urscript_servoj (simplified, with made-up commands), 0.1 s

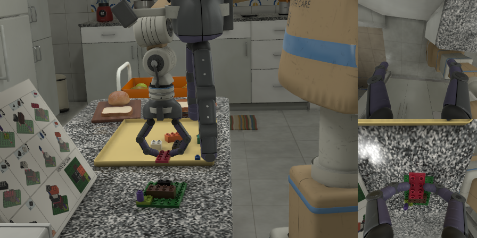R joints 84 24 -106 97 -72 -9 -7, 366 -199 70, 0 0 -100, -98 19 0, 25, tips 0 -22 130, 0 20 130. L joints 142 -11 124 113 49 38 -101, 334 425 324, 0 0 -100, 0 -100 0, 126, tips 0 75 146, 0 -74 147. Torso joints 531. Base. Camera 383 944 473, -5 -96 -26, -100 6 -4
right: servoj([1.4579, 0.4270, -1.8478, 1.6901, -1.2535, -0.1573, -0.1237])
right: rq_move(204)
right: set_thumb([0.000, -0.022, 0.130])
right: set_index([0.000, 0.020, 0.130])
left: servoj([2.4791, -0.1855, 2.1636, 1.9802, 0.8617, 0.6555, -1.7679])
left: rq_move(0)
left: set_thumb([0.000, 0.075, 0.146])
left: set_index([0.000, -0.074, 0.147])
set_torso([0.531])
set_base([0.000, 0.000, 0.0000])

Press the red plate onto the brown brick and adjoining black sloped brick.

right: servoj([1.4820, 0.2907, -1.8821, 1.6104, -1.2327, -0.1172, -0.0472])
right: rq_move(234)
right: set_thumb([0.000, -0.016, 0.127])
right: set_index([0.000, 0.010, 0.126])
left: servoj([2.4815, -0.1851, 2.1632, 1.9789, 0.8628, 0.6592, -1.7669])
set_torso([0.530])
